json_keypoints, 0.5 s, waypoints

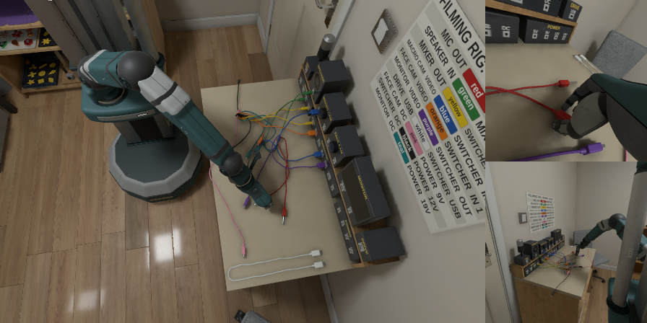R 544 505 15, -11 25 -96, 92 40 0, 11, tips 15 28 124, 15 65 125, 6 44 74. Base. Camera 779 342 996, -37 10 -92, 18 98 4
{"arm": {"points": [557.8, 474.4, 130.2, 530.2, 498.5, 14.9, 558.6, 511.0, 14.8], "thumb": [15.1, 28.3, 124.1], "index": [15.3, 65.0, 125.3], "middle": [6.5, 43.7, 74.5]}, "base": [0.0, 0.0, 0.000]}

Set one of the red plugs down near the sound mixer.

{"arm": {"points": [557.8, 474.6, 130.0, 533.8, 500.3, 14.7, 555.1, 509.6, 14.6], "thumb": [15.3, 33.8, 124.2], "index": [16.3, 58.0, 125.5], "middle": [6.4, 43.7, 75.0]}}
